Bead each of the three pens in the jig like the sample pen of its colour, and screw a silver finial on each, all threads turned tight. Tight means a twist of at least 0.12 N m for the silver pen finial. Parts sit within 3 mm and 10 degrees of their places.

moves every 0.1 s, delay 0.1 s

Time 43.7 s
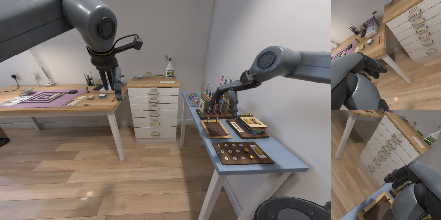C529 R558559358500600500457500590096t517487622i529606624m506607625r482607621e603515256 L455538352500600500542500409096t517513622i529394623m506393625r482393621e408520267 E475529

hold
R500499500 L500499500
R500496500e500497500 L500496500e500496500
R500493500e500492500 L500493499e500493500
R500489500e500489500 L500489499e499489500
R500486499e500486500 L500487500e500486500
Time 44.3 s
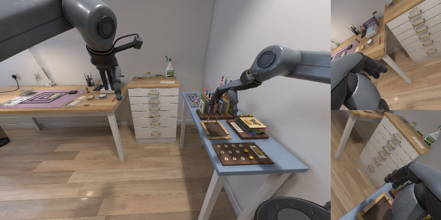C529 R558558358500600500457500590096t517487622i529606624m506607625r482607621e603514256 L455537352500600500542500409096t517513622i529394623m506393625r482393621e408519267 E475529

R500483500e500483500 L500483500e500483500
R500480500e500480500 L500480500e500481500
R500477500e500479500 L500477500e501478500
R500474499e500479500 L500474500e502477500
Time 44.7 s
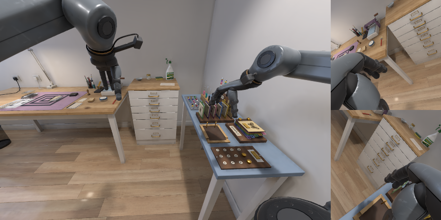C529 R558558358500600500457500590096t517487622i529606624m506607625r482607621e603514256 L455537352500600500542500409096t517513622i529394623m506393625r482393621e408518267 E475529

R500475499e500479500 L500475499e501478500
R500477500e500479500 L500478499e500479500
R499480500e500479500 L500480500e500480500
R499481500e500479500 L499480501e500480500
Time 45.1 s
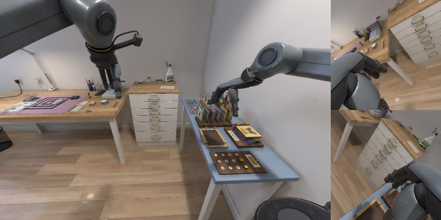C529 R558557358500600500457500590096t517487622i529606624m506607625r482607621e603514256 L455536352500600500542500409096t517513622i529394623m506393625r482393621e409518267 E475529

R500480500e500479500 L499480500e500479500
R500479500e500479500 L500479500e500479500
R500478499e500479500 L500478499e500479500
R500480500e500479500 L500480499e500479500
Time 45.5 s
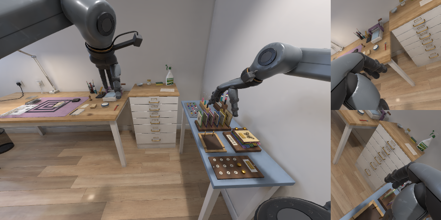C529 R558557358500600500457500590096t517487622i529606624m506607625r482607621e603514256 L455536352500600500542500409096t517513622i529394623m506393625r482393621e409518267 E475529

R500479500e500479500 L500480500e500479500
R500480500e500479500 L500479500e500479500
R500478500e500479500 L500478500e500479500
R500479499e500479500 L500479500e500479500
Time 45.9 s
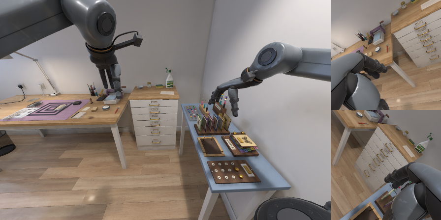C529 R558557358500600500457500590096t517487622i529606624m506607625r482607621e603514256 L455536352500600500542500409096t517513622i529394623m506393625r482393621e409518267 E475529

R500480499e500479500 L500480500e500479500
R500479500e500479500 L500479500e500479500
R500479500e500479500 L500479500e500479500
R500480500e500479500 L500480500e499480500
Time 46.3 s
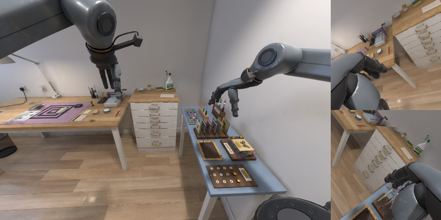C529 R558557358500600500457500590096t517487622i529606624m506607625r482607621e603514256 L455536352500600500542500409096t517513622i529394623m506393625r482393621e409518267 E475529

R500479500e500479500 L500479499e500479500
R500479500e500479500 L500479499e500479500
R500478500e500479500 L499478500e500479500
R500479500e500479500 L499480500e500479500
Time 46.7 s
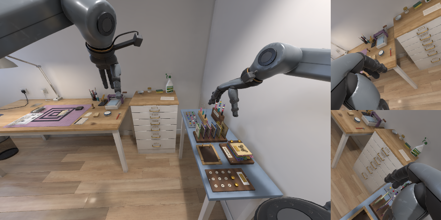C529 R558557358500600500457500590096t517487622i529606624m506607625r482607621e603514256 L455536352500600500542500409096t517513622i529394623m506393625r482393621e409518267 E475529

R499479500e500480500 L500479500e500479500
R499481499e500480500 L500480500e500480500
R500480499e500480500 L500480500e500480500
R501479500e500480500 L500480499e500480500
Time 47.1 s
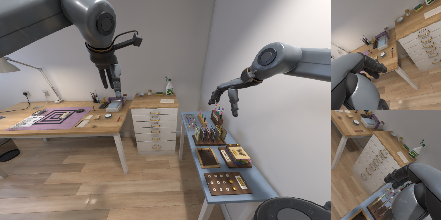C529 R557557358500600499457500590096t517487622i529606624m506607625r482607621e603514256 L455536352500600500542500409096t517513622i529394623m506393625r482393621e409518267 E475529

R500479500e500480500 L500479499e500480500
R499481500e500480500 L500480500e500480500
R500480500e500480500 L500480500e500480500
R500479500e500480500 L500480500e500480500
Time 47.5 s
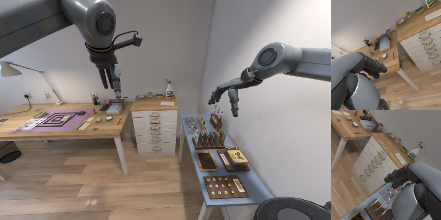C529 R557557358500600500457500590096t517487622i529606623m506607625r482607621e603514256 L455536352500600500542500409096t517513622i529394623m506393625r482393621e409518267 E475529

R500480500e500480500 L500480500e500480500
R500480500e500480500 L500480500e500480500
R500480499e500480500 L500480500e500480500
R500480499e500480500 L500480500e500480500
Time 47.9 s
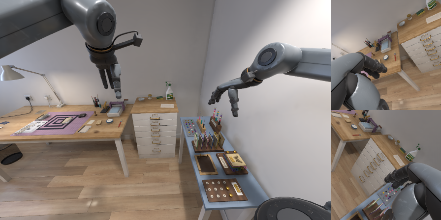C529 R558557358500600500457500590096t517487622i529606624m506607625r482607621e603514256 L455536352500600500542500409096t517513622i529394623m506393625r482393621e409518267 E475529

R500482500e500480500 L500482499e499481500
R500484500e500480500 L500485499e498482500
R500488500e501483500 L499488500e498485500
R500491500e500489500 L499491500e499490500
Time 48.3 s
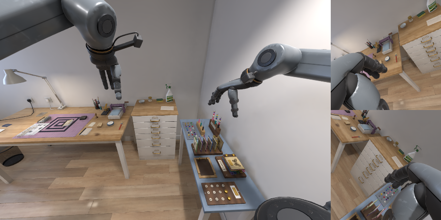C529 R558558358500600499457500590096t517487622i529606623m506607625r482607621e603514256 L455537352500600500542500409096t517513622i529394623m506393625r482393621e408519267 E475529

R499495500e500495500 L500495500e500495500
hold
hold
hold
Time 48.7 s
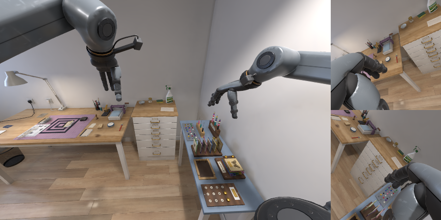C529 R557559358500600500457500590096t517487622i529606623m506607625r482607621e603515256 L455538352500600500542500409096t517513622i529394623m506393625r482393621e408520267 E475529

B503500500
B508500500
B515500500
B523500499
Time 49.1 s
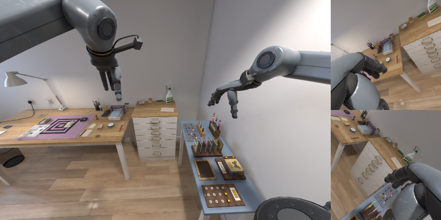C528 R557558358500600500457500590096t517487622i529606624m506607625r482607621e603515257 L455537352500600500542500409096t517513622i529394623m506393625r482393621e407520268 E475529

B530500499
B536500499
B541500499
B547500499
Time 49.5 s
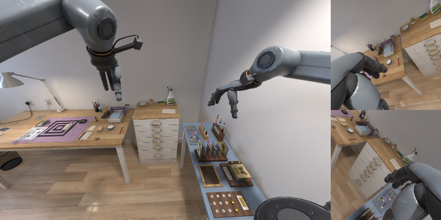C529 R557559358500600500457500590096t517487622i529606624m506607625r482607621e603515256 L455538352500600500542500409096t517513622i529394623m506393625r482393621e408520267 E475529

B552500498
B556500498
B560500498
B564500498
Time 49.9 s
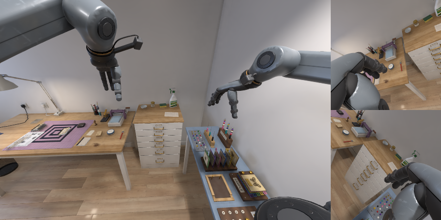C529 R557558358500600500457500590096t517487622i529606624m506607625r482607621e603515257 L455537352500600500542500409096t517513622i529394623m506393625r482393621e408520268 E475529

B566500498
R500500501 B568500498
B569500498
B569500498
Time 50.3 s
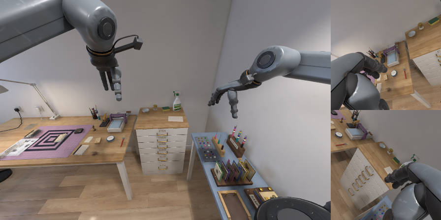C529 R558559358500600500457500590096t517487622i529606624m506607625r482607621e603515256 L455538352500600500542500409096t517513622i529394623m506393625r482393621e408520267 E475529

B568500498
B567500498
B566500498
B563500499
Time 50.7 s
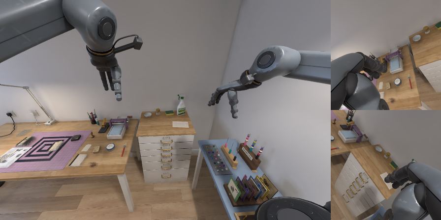C529 R558559358500600500457500590096t517487622i529606623m506607625r482607621e603515256 L455538352500600500542500409096t517513622i529394623m506393625r482393621e408520267 E475529

B560500499
B556500499
B552500498
B546500498
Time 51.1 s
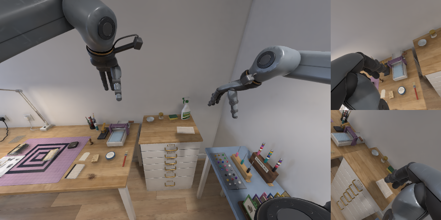C529 R558559358500600499457501590096t517487622i529606623m506607625r482607621e603515255 L455538352500600500542500409096t517513622i529394623m506393625r482393621e408520266 E475529

B541500499
B535500499
B528500499
B521500499
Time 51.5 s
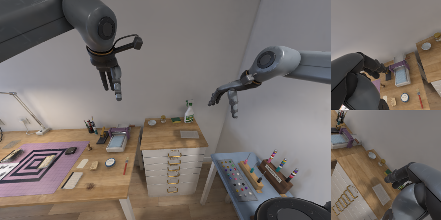C529 R558559358500600499457501590096t517487622i529606623m506607625r482607621e603515255 L455538352500600500542499409096t517513622i529394623m506393625r482393621e408520266 E475529

B515500500
B508500500
B503500499
B502500495
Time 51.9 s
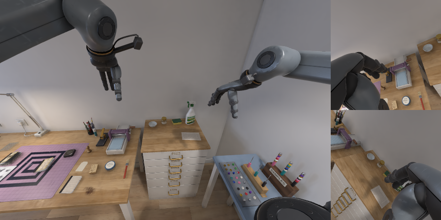C529 R558559358500600499457501590096t517487622i529606624m506607625r482607621e603515256 L455538352500600500542500409096t517513622i529394623m506393625r482393621e408520267 E475529

B504500488
B506500479
R500501502 L500501503 B509500472
R501501502 L501501503 B511499466
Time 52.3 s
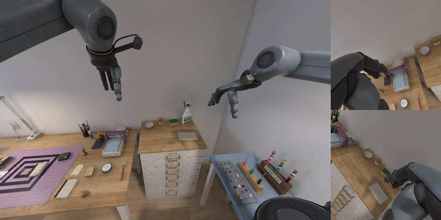C529 R558558358500600500457500590096t517487622i529606624m506607625r482607621e603515256 L455537352500600500542500409096t517513622i529394623m506393625r482393621e408520268 E475529

B514499460
B515499455
B517499450
L501500500 B519499444
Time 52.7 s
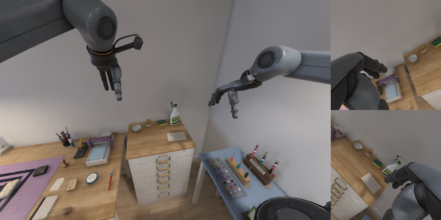C529 R558558358500600500457500590096t517487622i529606623m506607625r482607621e603515256 L455538352500600500542500409096t517513622i529394623m506393625r482393621e408520267 E475529

R501500500 B521499439
B522498435
L501500501 B523498430
B525498427
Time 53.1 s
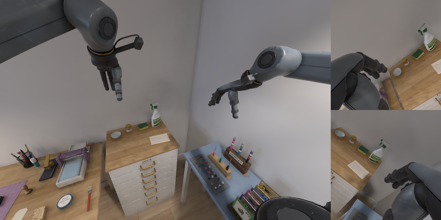C529 R558558358500600500457500590096t517487622i529606623m506607625r482607621e604515256 L455538352500600500542500409096t517513622i529394623m506393625r482393621e409520267 E475529

B526498425
R501500499 B527498422
B527498419
B528497417
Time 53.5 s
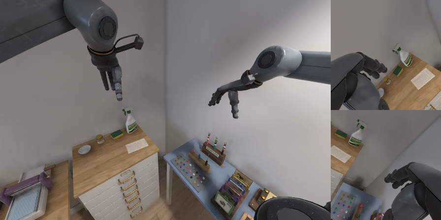C529 R558559357500600500457500590096t517487622i529606623m506607625r482607621e603515256 L455538352500600500542500409096t517513622i529394623m506393625r482393621e409520267 E475529

B528497416
B528497417
B528497418
B528497418
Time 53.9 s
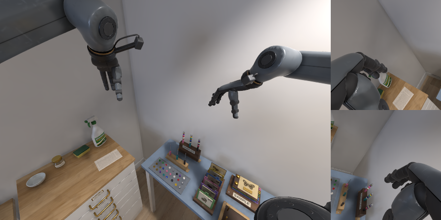C529 R558559357500600500457500590096t517487622i529606623m506607625r482607621e603515255 L455538352500600500542500409096t517513622i529394623m506393625r482393621e408520267 E475529

B528497419
B527497422
B526498424
B525498426
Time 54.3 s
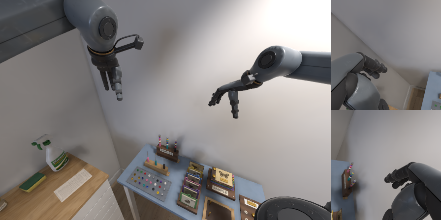C529 R558559357500600500457500590096t517487622i529606623m506607625r482607621e603515255 L455538352500600500542500409096t517513622i529394623m506393625r482393621e409520267 E475529

B525498428
B523498431
B521498436
B520498440
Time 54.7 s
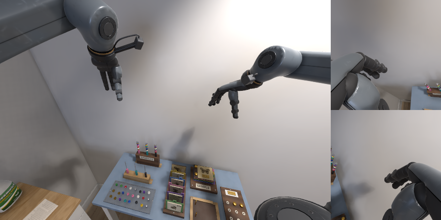C529 R558559357500600499457500590096t517487622i529606623m506607625r482607621e603515255 L455538352500600500542500409096t517513622i529394623m506393625r482393621e409520267 E475529

B519498445
R499499499 B516498452
B514498457
B512499463
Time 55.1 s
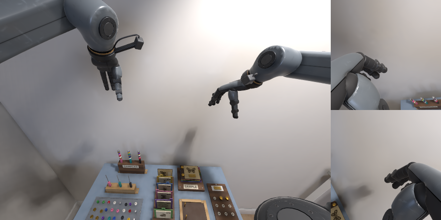C529 R558559357500600499457500590096t517487622i529606623m506607625r482607621e603515255 L455538352500600500542500409096t517513622i529394623m506393625r482393621e408520267 E475529

L499499498 B510499468
B508499475
B506499480
R499500500 L499500499 B504499487
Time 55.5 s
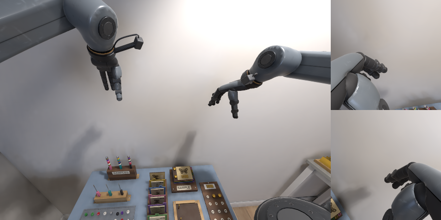C529 R558559357500600500457500590096t517487622i529606623m506607625r482607621e603515255 L455537352500600500542500409096t517513622i529394623m506393625r482393621e408520267 E475529

R498500500 L498500499
hold
hold
hold
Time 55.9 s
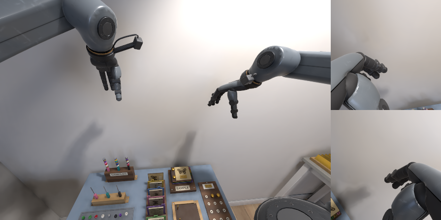C529 R558559358500600500457500590096t517487622i529606623m506607625r482607621e603515256 L455538352500600500542500409096t517513622i529394623m506393625r482393621e408520267 E475529

hold
hold
hold
hold
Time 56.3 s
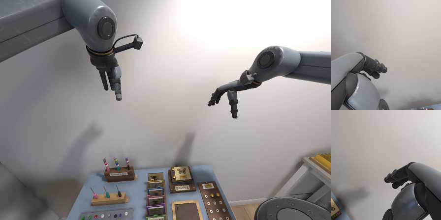C529 R558559358500600500457500590096t517487622i529606623m506607625r482607621e603515256 L455538352500600500542500409096t517513622i529394623m506393625r482393621e408520267 E475529

hold
hold
B500500500 E507503
E528514
E561531
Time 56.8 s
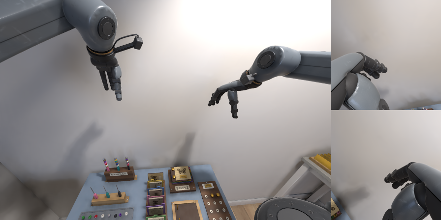C529 R559558357500600500459500591096t517487622i529606623m506607625r482607621e604515255 L456537353500600500541500409096t517513622i529394623m506393625r482393621e409520269 E476530

E594548
E618560
E626565
E618560
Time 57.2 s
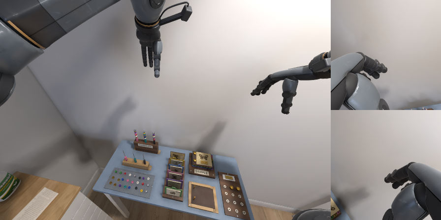C541 R604554325500600500497500600096t517487622i529606623m506607625r482607621e605511213 L508533361500600500503500400096t517513622i529394623m506393625r482393621e431516301 E499541

E593548
E558529
hold
hold
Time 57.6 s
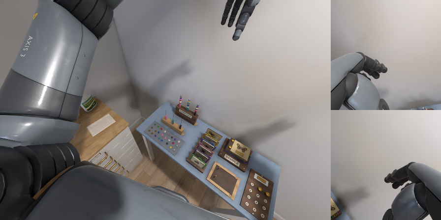C552 R632551281500600500534500594096t517487622i529606623m506607625r482607621e592507177 L556529350500600500465500406096t517513622i529394623m506393625r482393621e463512324 E521552

hold
hold
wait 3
Lm500507500r500502500
Lm500533495r502520501
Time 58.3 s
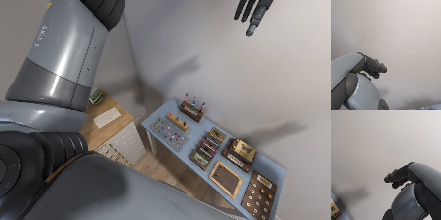C552 R633550278500600500536500593096t517487622i529606623m506607625r482607621e590507175 L558529349500600500463500407096t517513622i529394623m506393625r482393621e465512325 E522553

Lm500555474r504551488
Li500501500m500550458r505561459
Lm500526462r503541450
hold
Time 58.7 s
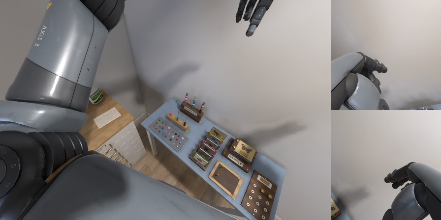C552 R633550278500600500536500593096t517487622i529606623m506607625r482607621e590507175 L558529349500600500463500407072t517513622i529395624m506453591r487455593e465512325 E522553

Lm500502493
Lm500501495r500500494
L497500502500501500500t500497501i499508502m500500496r500499496
L482500510500505500500t500492502i499513502r500499497
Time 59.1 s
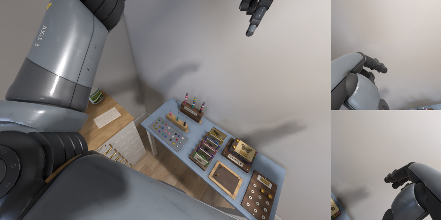C552 R633550278500600500536500593096t517487622i529606623m506607625r482607621e590507175 L558529349500600500463500407071t517513622i529395624m506456576r487461569e464512325 E522553

L465500520500509500500t500488501i499515498
L456500526500511500500t500489501i499511495
L454500526500512500500t500490497i499510488
L455503525500511500500t500489491i499511487
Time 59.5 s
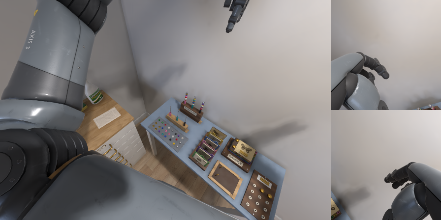C552 R633550278500600500536500593096t517487622i529606623m506607625r482607621e590507175 L544529357500600500451500413048t517500624i527414621m506456575r487460567e447517328 E522553

L458506524500511500500t500488485i499510490
L461512523500512500500t500490487i499510496
L463518522500512500500t500490493i499509499
L464525520500511500500t500490497i499505499
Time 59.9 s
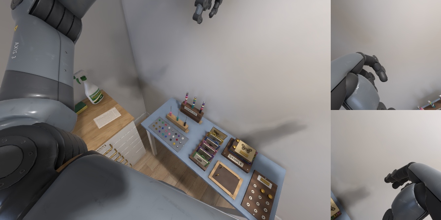C552 R633550278500600500536500593096t517487622i529606623m506607625r482607621e590507175 L526533368500600500436501423026t517485609i526428609m506456575r487460567e430525328 E522553

L467530519500511500500t500489499i500505499
L474533515499510501500t501497499i500505498m500500499r500500499
L485524509499507501500t500503500i500502500m500501500r500500499e490525501
L496509502500503500500t499500500i500500501m500500501r500500501e499521504
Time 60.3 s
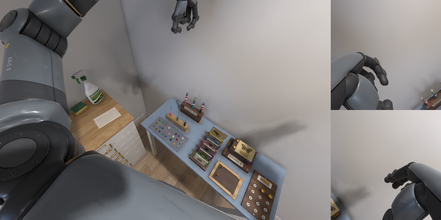C552 R633550278500600500536500593096t517487622i529606623m506607625r482607621e591507175 L513546375500600500425500434013t518475607i526435608m506456574r487460566e421534326 E522553

L501502500t500497500r500500501e501508502
Lt500496500
Lt501495499i500506498m500500498r500500499
Lt501489496i499512494m500501497r500500497
